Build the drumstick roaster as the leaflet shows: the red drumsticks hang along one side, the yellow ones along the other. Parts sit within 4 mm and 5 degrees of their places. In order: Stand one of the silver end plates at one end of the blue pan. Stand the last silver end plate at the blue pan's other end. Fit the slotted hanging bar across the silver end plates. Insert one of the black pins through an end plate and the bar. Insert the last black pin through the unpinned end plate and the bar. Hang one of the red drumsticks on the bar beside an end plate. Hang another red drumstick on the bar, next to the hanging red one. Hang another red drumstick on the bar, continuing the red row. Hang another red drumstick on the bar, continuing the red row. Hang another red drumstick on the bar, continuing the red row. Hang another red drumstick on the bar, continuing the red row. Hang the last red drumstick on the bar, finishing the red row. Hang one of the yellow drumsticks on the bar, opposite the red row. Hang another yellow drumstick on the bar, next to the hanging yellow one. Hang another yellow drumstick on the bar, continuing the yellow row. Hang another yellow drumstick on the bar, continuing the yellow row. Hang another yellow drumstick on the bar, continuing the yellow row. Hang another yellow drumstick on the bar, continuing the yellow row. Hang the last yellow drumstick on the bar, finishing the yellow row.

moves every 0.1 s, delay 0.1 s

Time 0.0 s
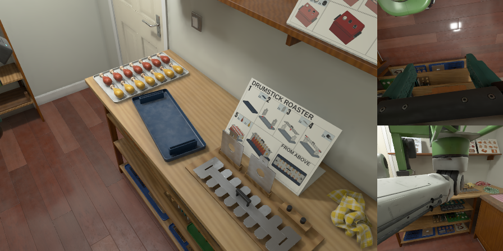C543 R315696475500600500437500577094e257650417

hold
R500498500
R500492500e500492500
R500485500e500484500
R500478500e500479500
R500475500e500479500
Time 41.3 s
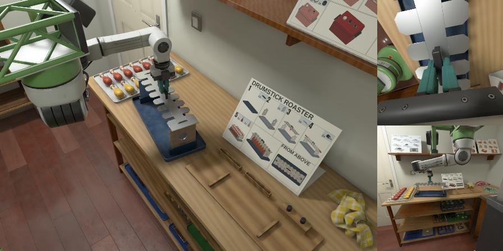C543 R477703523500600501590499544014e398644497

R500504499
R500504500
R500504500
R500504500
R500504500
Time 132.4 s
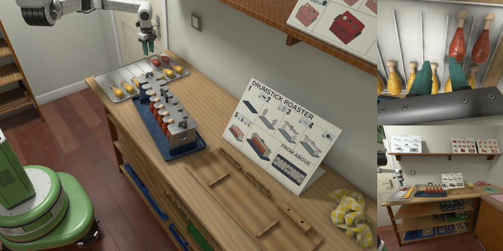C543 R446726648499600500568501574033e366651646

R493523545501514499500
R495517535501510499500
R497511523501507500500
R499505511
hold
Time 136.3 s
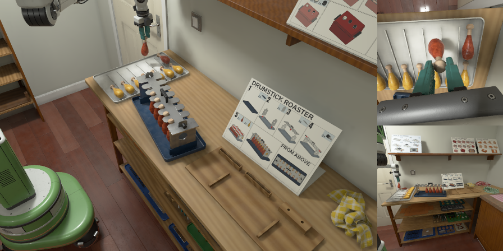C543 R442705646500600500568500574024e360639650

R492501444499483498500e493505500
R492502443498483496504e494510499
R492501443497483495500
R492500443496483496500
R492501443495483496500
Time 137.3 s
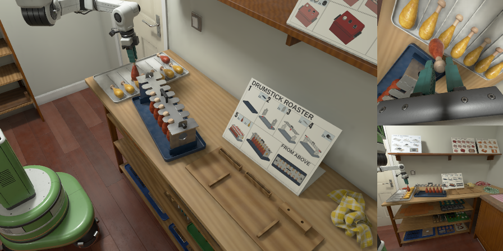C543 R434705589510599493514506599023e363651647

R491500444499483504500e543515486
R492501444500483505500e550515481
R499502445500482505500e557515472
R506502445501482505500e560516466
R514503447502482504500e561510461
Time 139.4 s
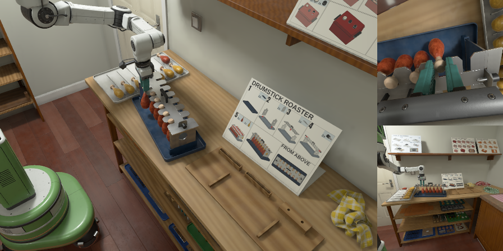C543 R455711541497600506457493590023e422656612

R505503502501500500500
hold
hold
hold
hold
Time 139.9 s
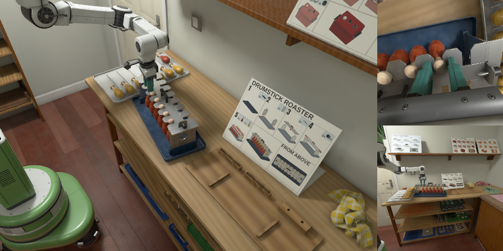C543 R458712542496600508456491590033e422656611

hold
hold
hold
hold
hold
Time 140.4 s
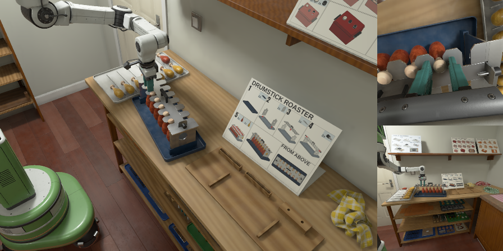C543 R458712542496600508456491590033e422656611

R500492500499500499500e500493504
R500482500496500498500
R501472500492501495500
R502467504489502493500
R501473516491505493500
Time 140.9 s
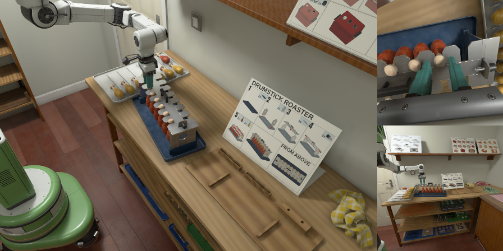C543 R458705542500600502457498590033e421654615

R500483529495509495500
R500492542499513496500e469492531
R501497551501515496500e464491532
R500500556503516496500e461493530
R499500557503516496500e460493527
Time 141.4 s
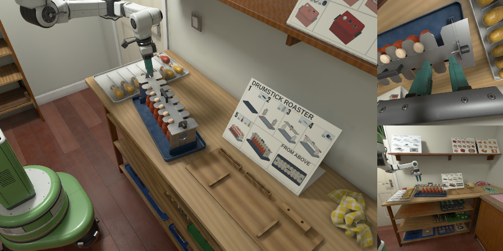C543 R459697562509599493477509597033e401650633

R499501557504516497500
R500502556504516497500
R500506555504516498500
R499510555504516500500
R498516554504516502500e477496509
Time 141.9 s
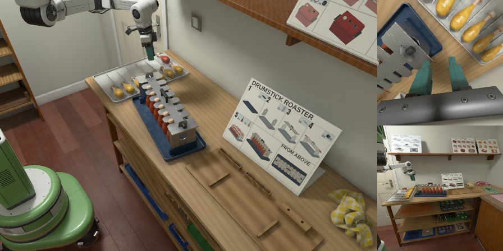C543 R458699592513599496507503600033e383648643

R498520552504516504500e482496507
R498522551504516505500e488498504
R497522551503515505500e492500502
R497523551502515506500e496501501
R498523551502515506500e499501500
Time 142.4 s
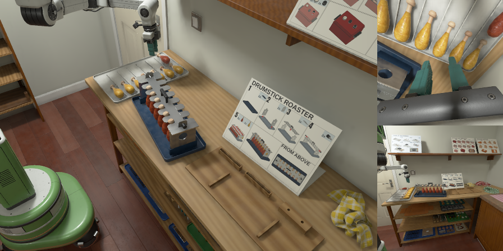C543 R457710620504600499535500594033e376647645

R498522550502515503500e499503500
R499522550501515501500e496504500
R499523550500515500500
R499523550500515499500
R500522550501515499500
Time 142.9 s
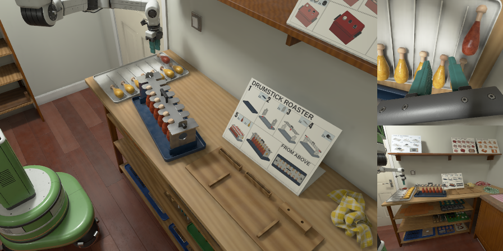C543 R457721645499600500557501582033e376649645

R500522550501515499500
R500522548501515499500
R500520546500514499500
R500515535500511500500
R501510522501507500500
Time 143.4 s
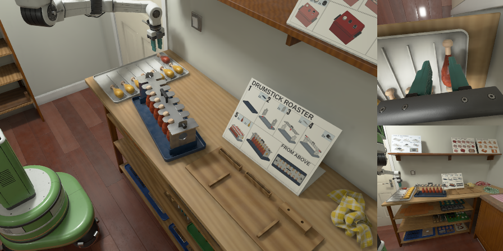C543 R456733671500600499577501564033e382654641

R501504510
hold
hold
hold
R500505500
R501512499500501500500
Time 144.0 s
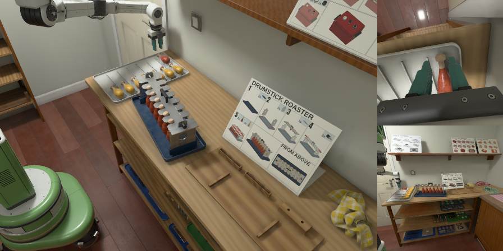C543 R456736677500600500581500559033e386656639

R501521499
R501526499
R500523499
R500515499
R500507500
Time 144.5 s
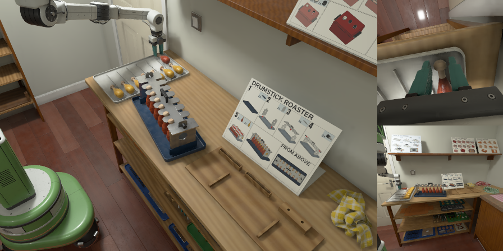C543 R457747677500600500581500559033e391661635

R500504500
R500501500
hold
R500499500500500500490
hold
hold
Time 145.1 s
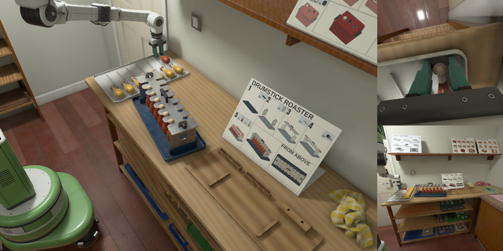C543 R457749677500600500581500559033e391662635

hold
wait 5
R500500500500500500497
hold
hold
R500491499
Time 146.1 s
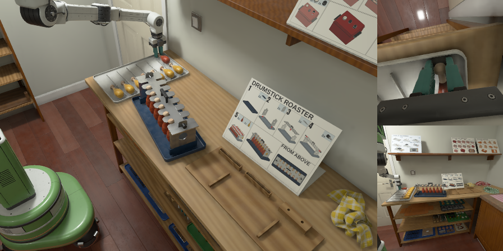C543 R457749677500600500581500559024e392661634

R501480498e490488509
R501464498500500499500e485480515
R502452497498500498500e484476517
R502445496497500498500
R503444495497500498500
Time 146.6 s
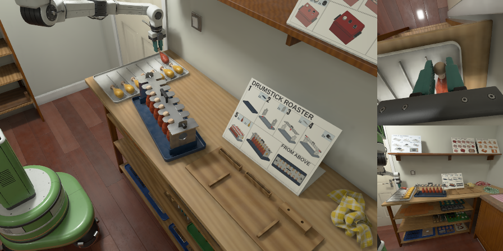C543 R457732676501600499581500559024e384652642

R504444494496500498500
R504447492496500498500
R501458486497497498500e489480508
R497471478498494498500
R492486466499490500500
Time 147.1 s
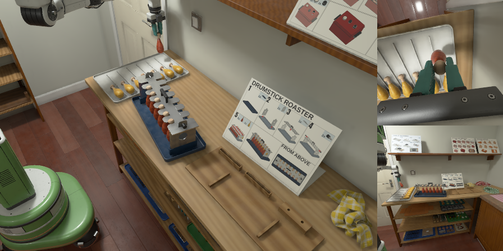C543 R459707670505600494579499561024e377641646

R488496455500486501492
R486500448500484501500
R485500447500483500500e479505503
R486501446499482499500e481505502
R487501445499482497504e482507501
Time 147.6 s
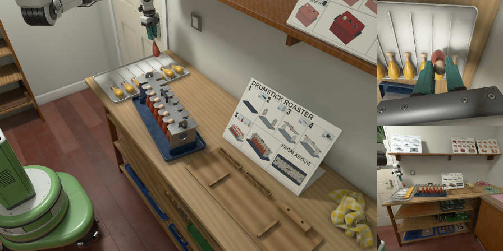C543 R453704648506600496563499578023e366643648

R487501444498482496500e484509500
R487501444497483496500e488511499
R486501445496483497500e492513498
R486500445495483498500e496514497
R486500445495483500500e505513496
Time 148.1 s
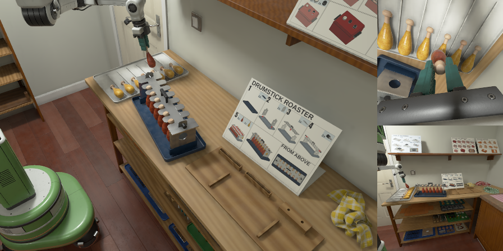C543 R445705619514599496535499594023e359648648

R485500445495483502500e511511496
R485501445496483504500
R484500445497483505500
R484501445498482506500
R484501445499482506500
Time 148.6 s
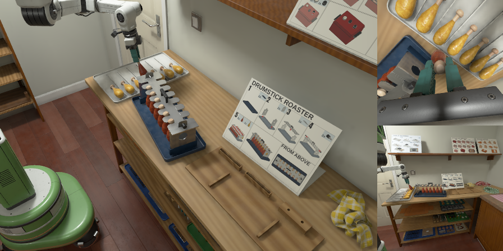C543 R437705590512599494504506600023e366654645

R485501445499483506500e543512484
R486501446500483506500
R494503447501482505500e555505475
R504505450502482504500e559498471
R516507461503486503500e551498471
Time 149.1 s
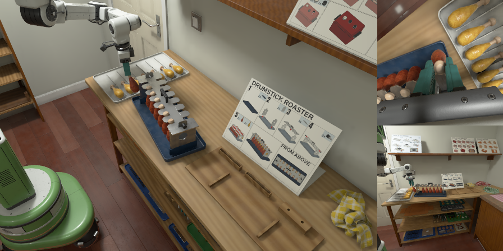C543 R431707559502600497468504595023e397659632

R523508473502490502500e537502473
R524507486501495501500
R519506495
R511503499
R504500500500500499500
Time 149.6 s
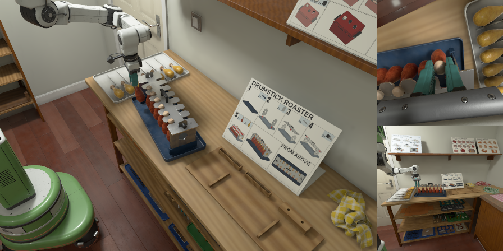C543 R441711549499600500457500590023e408660624

R501499500
hold
R501500500
R506499503502500501500
R512499506503500502500
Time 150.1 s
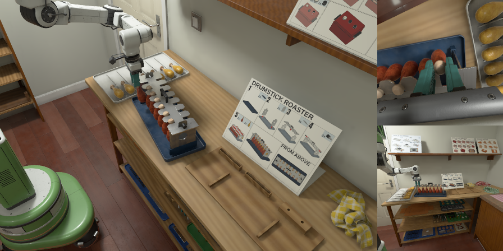C543 R442711549500600500457500590023e408660624

R518499509504500502500
R519499511504500501500
R515501508
R509504505501500500510
R504504502
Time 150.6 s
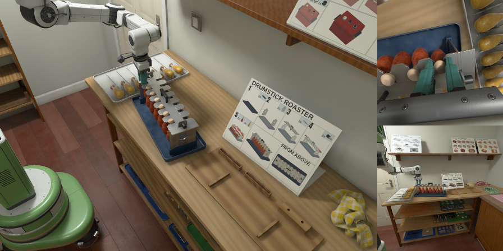C543 R450711553497600506457494590023e412657622

hold
R500499500
hold
hold
hold
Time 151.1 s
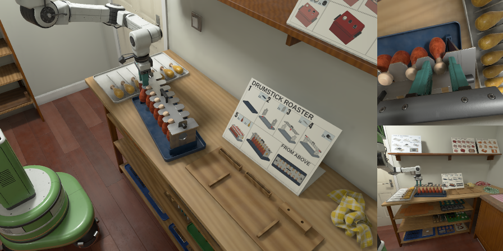C543 R451712554497600506457493590033e412657622

hold
hold
hold
hold
hold
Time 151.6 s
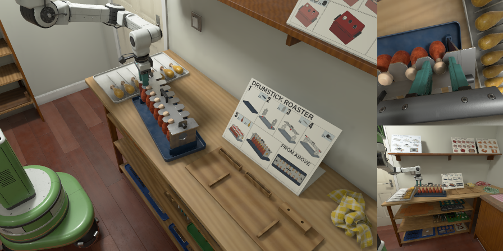C543 R451712554497600506457493590033e412657622

hold
hold
R500493500
R500485500e505487501
R500474500e509471503
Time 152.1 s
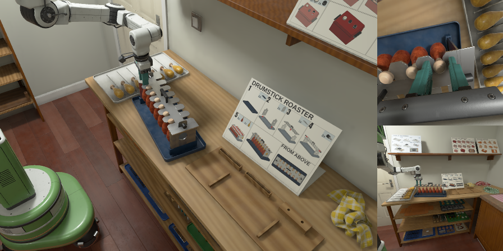C543 R451709554497600506457493590033e413655622

R500468499e509466504
R500471499
R499480500
R500490500
R500497500
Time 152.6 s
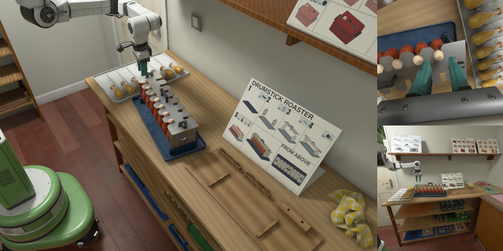C543 R451697554497600506457493590033e416645623

hold
hold
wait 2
B500493500
B500481500
B499468500
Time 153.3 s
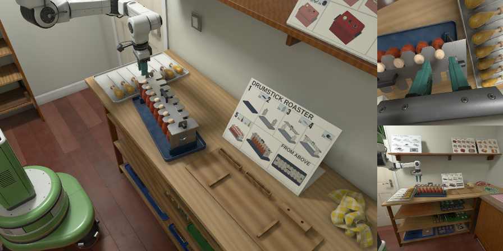C543 R453697551497600506457493590033e418645620

B499459499
B499456499
B499456499
B499460500
R500499500 B499468500
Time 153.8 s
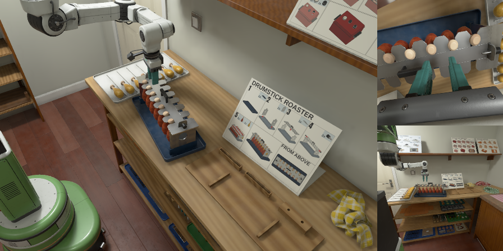C543 R468697532497600506457493590033e432645602

B500481499
hold
hold
hold
hold
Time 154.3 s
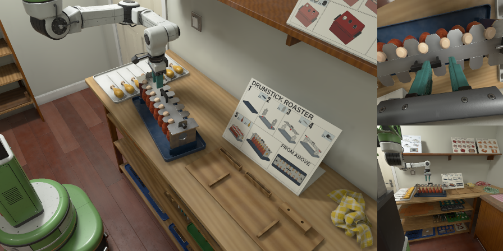C543 R471697528497600506457493590033e435645598

hold
hold
hold
R495497504495503497500
R488493509489507493500
R478487518486513490500
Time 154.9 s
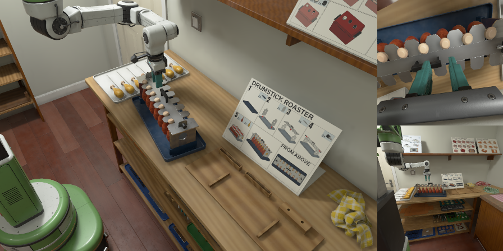C543 R468696530502600499461502592033e429647603

R470483524487518489500
R463483531492521491500e430503536
R460486534497523494500
R459492536501523495500
R458498537503523495500
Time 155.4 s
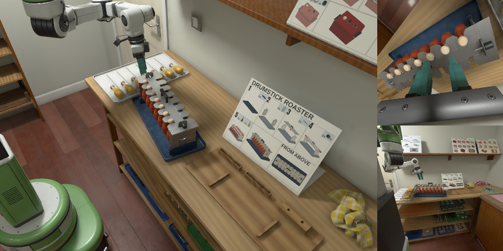C543 R450688546513598483500517599033e393649621

R458503539505523495500e425498510
R459506539506523495500e422497504
R461508539506522495500e420498496
R461511540507522495500
R462514540508522496500
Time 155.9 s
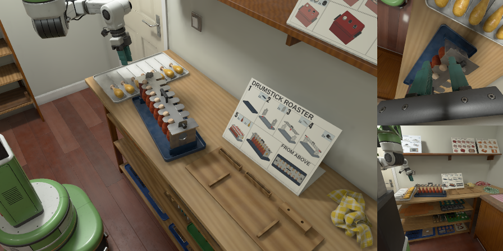C543 R428692567517598487541505591033e351649621

R462519538509522498500
R461524535510521502500
R460527533510520504500
R461530530508519507500
R464533527506518509500
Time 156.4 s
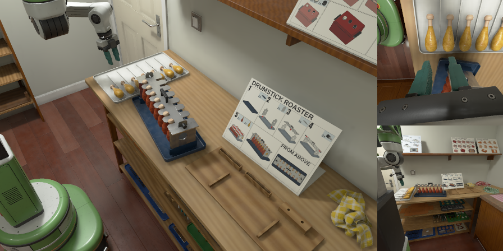C543 R408705586511599497572495570033e321646608

R473540520504513508500
R483546512502508507500e499507498
R493550505501504505500e506518500
R498549501
R500538499501500500500
